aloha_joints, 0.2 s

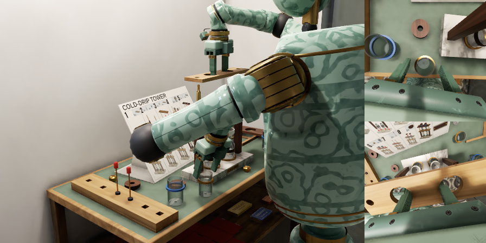R joints 122 40 -91 109 152 -120 116, 434 -165 358, 0 0 -100, -10 -100 0, 57. L joints 69 25 -93 128 77 -114 124, 362 44 85, 33 -9 -94, -26 -97 0, 68. Torso joints 302. Base. Camera -215 984 564, 56 -79 -27, -82 -57 -2
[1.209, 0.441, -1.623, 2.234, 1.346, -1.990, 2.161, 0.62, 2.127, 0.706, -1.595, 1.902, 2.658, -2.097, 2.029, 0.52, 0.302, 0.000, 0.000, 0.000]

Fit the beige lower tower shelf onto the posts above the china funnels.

[1.191, 0.444, -1.629, 2.221, 1.311, -1.971, 2.143, 0.61, 2.124, 0.714, -1.597, 1.927, 2.655, -2.086, 2.038, 0.43, 0.302, 0.000, 0.000, -0.001]
